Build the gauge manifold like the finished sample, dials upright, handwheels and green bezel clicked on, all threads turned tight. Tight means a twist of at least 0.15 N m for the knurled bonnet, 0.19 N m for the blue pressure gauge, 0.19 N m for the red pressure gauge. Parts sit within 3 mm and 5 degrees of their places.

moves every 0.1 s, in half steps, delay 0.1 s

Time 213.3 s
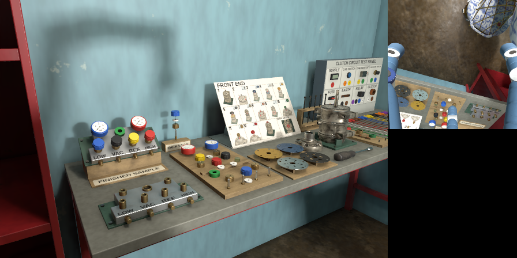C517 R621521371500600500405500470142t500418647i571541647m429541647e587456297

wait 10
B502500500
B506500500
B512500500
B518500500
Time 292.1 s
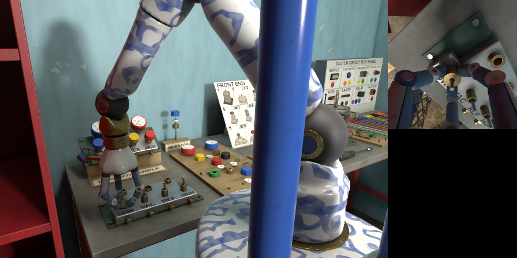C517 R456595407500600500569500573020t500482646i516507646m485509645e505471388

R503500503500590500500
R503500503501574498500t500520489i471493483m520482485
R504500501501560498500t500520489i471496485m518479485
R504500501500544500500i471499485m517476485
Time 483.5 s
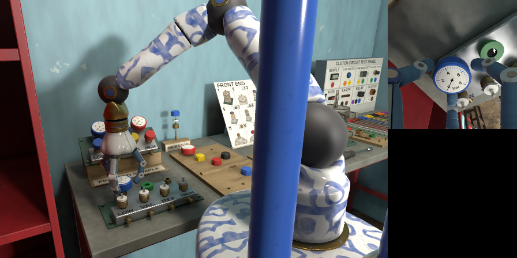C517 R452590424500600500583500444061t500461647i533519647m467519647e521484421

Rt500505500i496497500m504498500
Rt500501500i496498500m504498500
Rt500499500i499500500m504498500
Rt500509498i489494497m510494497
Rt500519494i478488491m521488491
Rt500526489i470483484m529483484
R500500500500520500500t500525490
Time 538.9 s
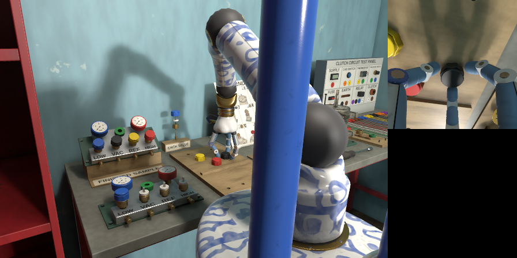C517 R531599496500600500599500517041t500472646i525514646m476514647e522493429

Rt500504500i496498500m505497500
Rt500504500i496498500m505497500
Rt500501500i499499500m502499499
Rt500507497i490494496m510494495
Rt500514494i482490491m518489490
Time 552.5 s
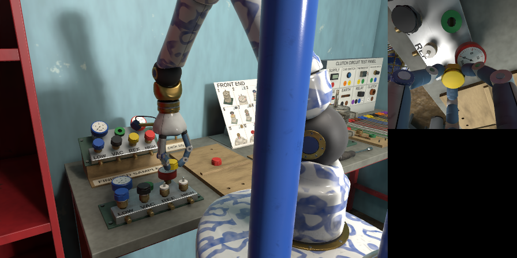C517 R484580430500600501541500591030t500478646i520512646m480512646e519463383

R481502449
R488502474
R496500493
hold
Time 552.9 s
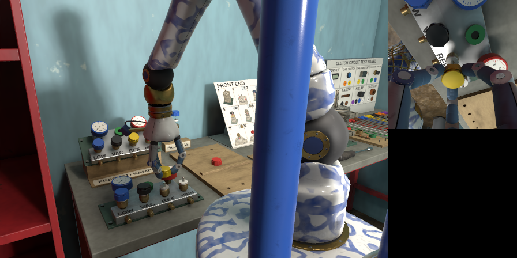C517 R481580421500600500541500591030t500478646i520512646m480512646e520461378

hold
R499508498500496500500
R499518498500492500500
R498520499
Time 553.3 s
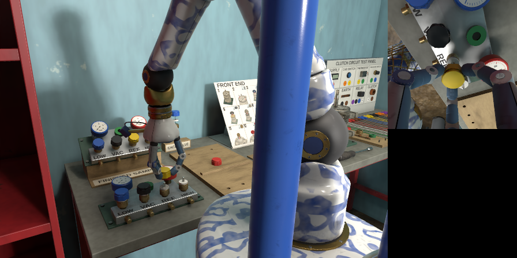C517 R481581421500600500540500592030t500478646i520512646m480512646e520462378

R500516500
R500512500
R500510500
R500508500
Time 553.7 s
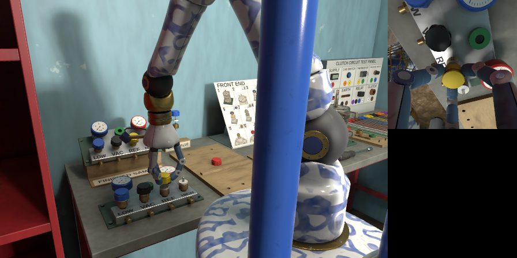C517 R481585421500600500538500592030t500478646i520512646m480512646e517463380

hold
R500502500
Rm522487487
hold
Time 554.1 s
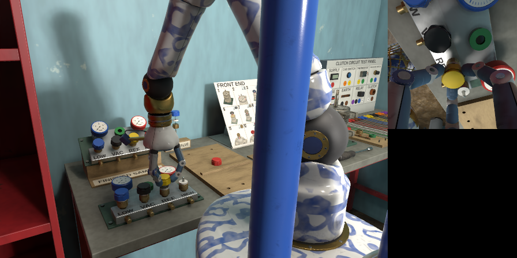C517 R481586421500600500538500592030t500478646i520512646m480512646e516463380

hold
R500508500t500525487i470484481m531482479
R500516500t500528484i466482476m534480474
R500516500i466481476m535480474
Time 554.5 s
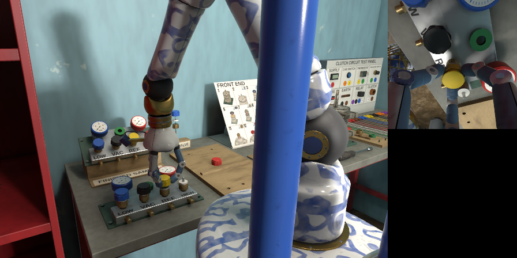C517 R481587421500600500538500592029t500479646i520512645m480512646e516464381

R500516500
R500516500t500527484
R500522500
R500524500
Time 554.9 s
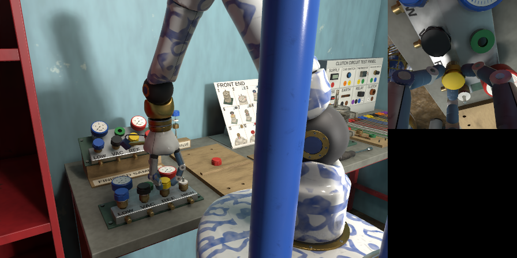C517 R480589421500600500538500592029t500480645i519512645m480512646e514465382

R500524500
hold
R500520500
R500510500
R500498500
R500494500
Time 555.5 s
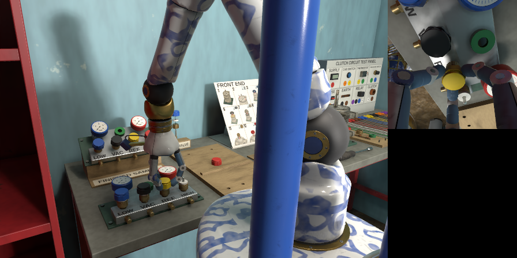C517 R480589421500600500538500592029t500480645i519512645m480512645e514465382

R500492500
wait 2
Rt500521489i474484483m528484483
Rt500507497i490494496m510494496
Rt500499500i500500501m500500501
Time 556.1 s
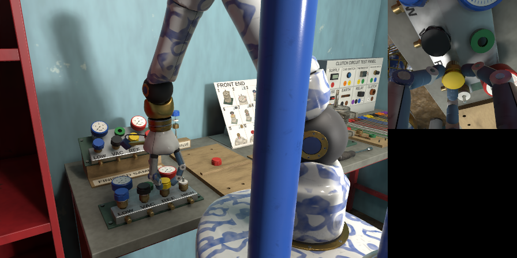C517 R481589421500600500538500592029t500479645i520512645m479512646e515464381

Rt500499500i501501500m499500500
Rt500499499i501501499m499501499
Rt500498500i501501499m499501499
Rt500497499i502501499m498501499
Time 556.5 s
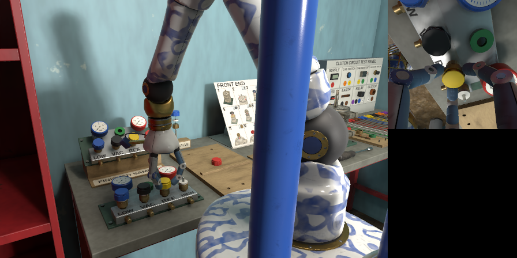C517 R480588421500600500538500592035t500477645i522513646m477514646e515464381

Rt500498500
Rt500498500
Rt500497501i502501501
R500498500t500497501m499500501
R500488500t500497501i502501501
R501474502
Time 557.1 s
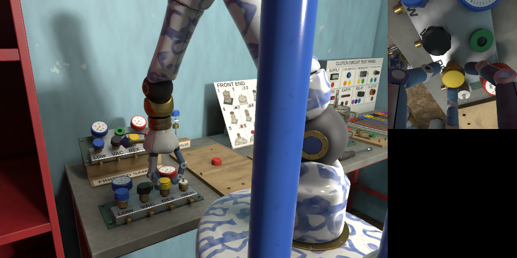C517 R480587421500600500538500592042t500472646i525515646m474515646e515464381

R511460513
R521452529
R535458553
R549472573t500499500
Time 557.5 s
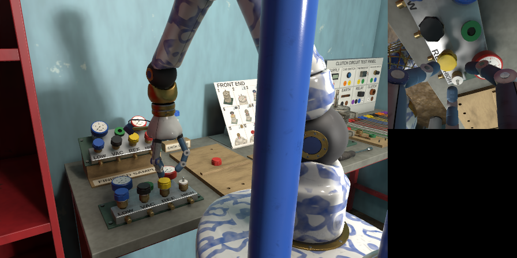C517 R484579425500600500538500592043t500471646i525515646m474515647e521461380

R556488583
R558500584
R556508583
R556514583
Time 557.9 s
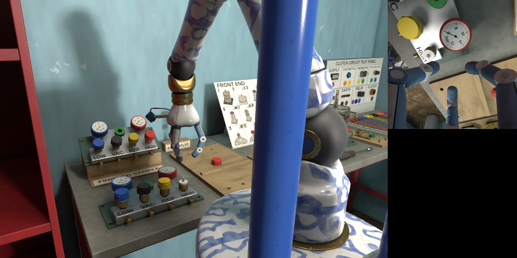C517 R495577443500600500538500592044t500470646i525515646m474515647e523462386

R556518583
R556522583
R557526582e492532560
R555528579e494536561
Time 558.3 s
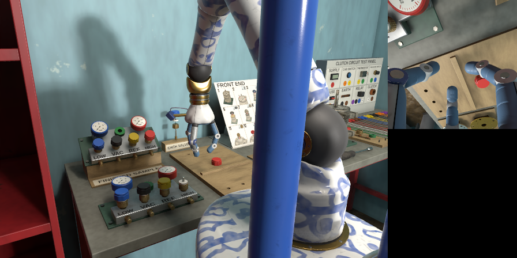C517 R508581462500600499538501592044t500470646i525515646m474515647e522467399

R550530576
R547530571
R539526554
R528522541
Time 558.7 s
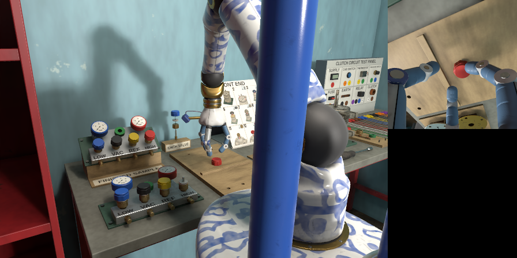C517 R518587478500600500538500592044t500470646i525515646m474515647e522476412

R513512522
hold
R501498498500500500500
hold
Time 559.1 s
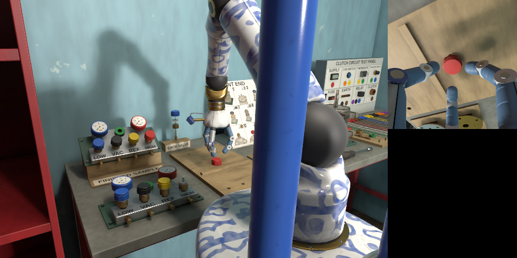C517 R521590482500600500538500592044t500470646i525515646m474515647e523479417

R500500500
R500504500
R500524500
R500542500
R502542501
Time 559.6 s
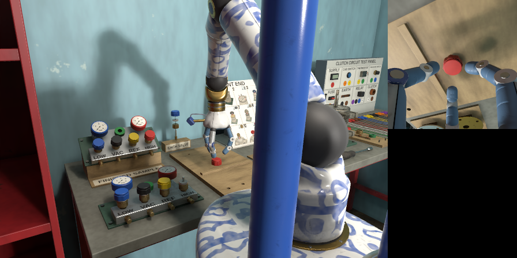C517 R521592482500600500538500592044t500470646i525515646m474515647e522480418

R502530501
R501516498
hold
hold
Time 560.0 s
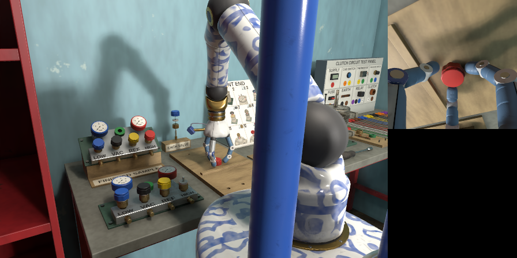C517 R521599482500600500538500592044t500470646i525515646m474515647e522483421

hold
Rt500504500i497497500m505498500
hold
Rt500504500i496498500m505497500
Rt500504500i496498500m505497500
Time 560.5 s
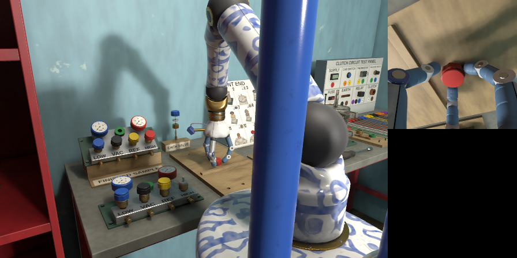C517 R521599482500600500538500592038t500473646i524513646m477514647e522483421

Rt500504500i496498500m505497500
Rt500501500i499499500m502499499
Rt500506497i490495496m510494495
Rt500513494i482490491m518489490
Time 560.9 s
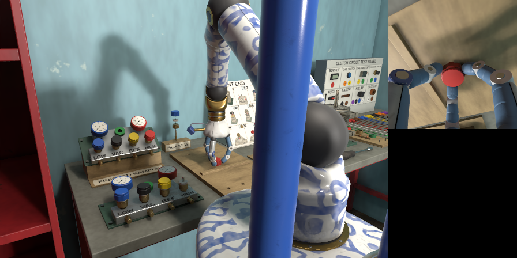C517 R521598482500600500538500592034t500475647i522512647m479512647e522483421

Rt500518492i477487487m523487487
hold
R500496500
R500488500
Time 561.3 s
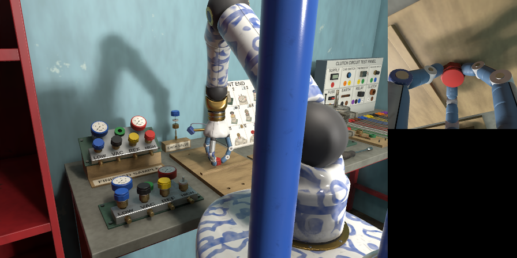C517 R521599482500600500538500592030t500477646i521512646m481510646e522483421

R496478493500508500500
R489470480500522500500
R480464459500538500500
R469462438500552500500
